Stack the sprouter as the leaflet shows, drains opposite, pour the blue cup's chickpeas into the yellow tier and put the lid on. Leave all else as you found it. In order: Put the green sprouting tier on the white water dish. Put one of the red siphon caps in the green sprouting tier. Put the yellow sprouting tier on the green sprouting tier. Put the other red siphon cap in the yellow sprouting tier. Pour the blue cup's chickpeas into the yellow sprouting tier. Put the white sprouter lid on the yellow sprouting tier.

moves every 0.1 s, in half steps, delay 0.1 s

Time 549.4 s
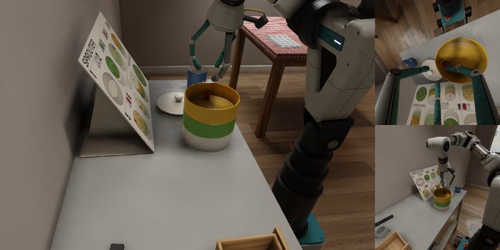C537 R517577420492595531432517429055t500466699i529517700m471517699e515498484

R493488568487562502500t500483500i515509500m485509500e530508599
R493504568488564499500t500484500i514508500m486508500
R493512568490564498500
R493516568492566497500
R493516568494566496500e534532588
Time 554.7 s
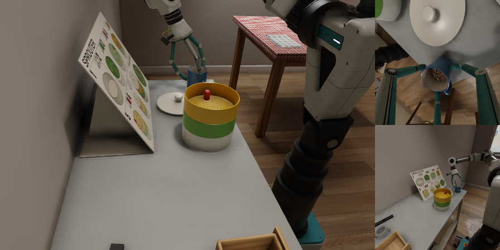C537 R511610479542591496464521591074t500459700i537522700m461523700e542531545

R504446494498498501500t500524495i470482492m532481492
R502412481495494503500
R503390465490486507500e505464493
R506384439484476512500
R509392418477468518500
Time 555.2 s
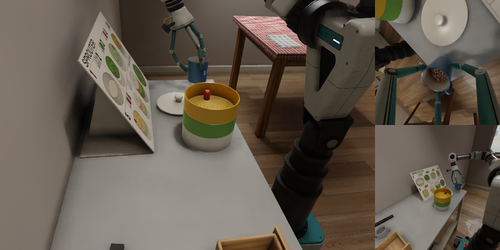C537 R511598477540591494460524589071t500460699i537521700m463524699e543527545

R511410399475462521500
R511424390471458523500e482468476
R509434387470456526500e480468472
R510440384471454527500e477472471
R510444384472454529500e476474469
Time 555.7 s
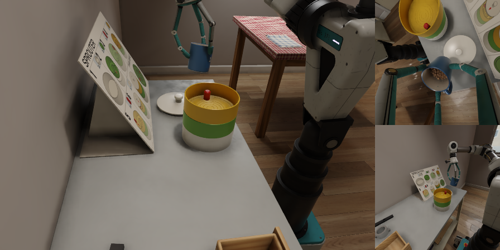C537 R512580458529595487435530570071t500460699i537521700m463524699e540518539

R512446383475454530500e474472466
R511444386475454532500e475472461
R513444385478454533500e473470458
R511446386478454533500e474470455
R510446384481454534500e472470451
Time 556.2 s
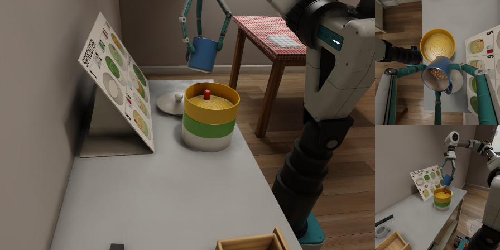C537 R513568431514596476409522536071t500461699i536521700m463524699e533510529

R511446386482454536500e474470446
R511450386483456537500e475470443
R511468386485456538500e474474442
R513494389487458537500e472482442
R510540411491466531500e470502457
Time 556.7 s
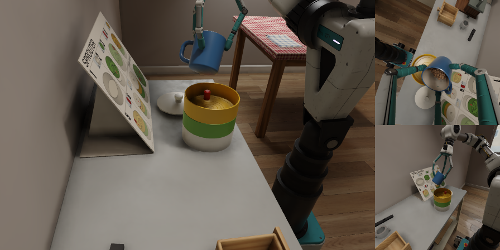C537 R513556402496593464400495497070t500461699i536520700m463524699e526502515

R508574438493476521500e471520476
R505580469e476528492
R504564489496494506500e486526503
R503538496
R504516498
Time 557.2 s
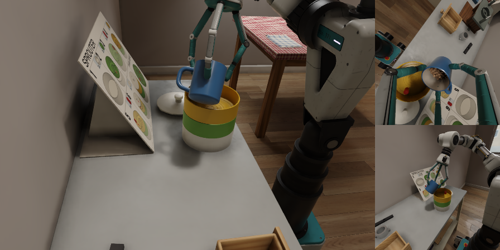C537 R514568389489591459404479480070t500460699i536520700m463524699e520503507

hold
hold
hold
hold
hold
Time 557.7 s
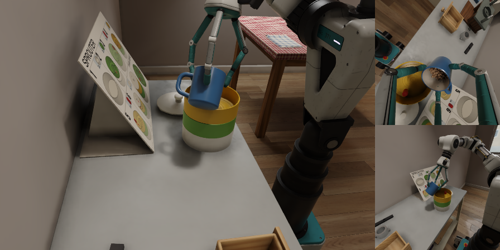C537 R514572389488590458405478480070t500460699i536520700m463524699e520504507

R505502502492500502500
R508508507482500504500
R509516514472500507500
R511520517465500510500
R511522519460500513500
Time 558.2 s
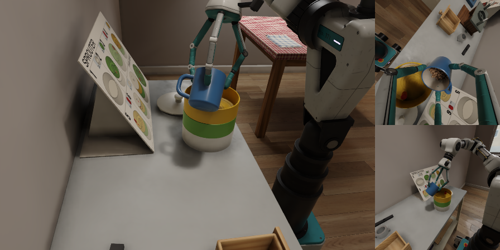C537 R514574389487586450405475482070t500460699i536520700m463523699e521509514

R513520518457500512500
R511516519457500512500e552580595
R511514517457500512500e558580587
R510512515461500512500e557574577
R509510514465500510500e554570570
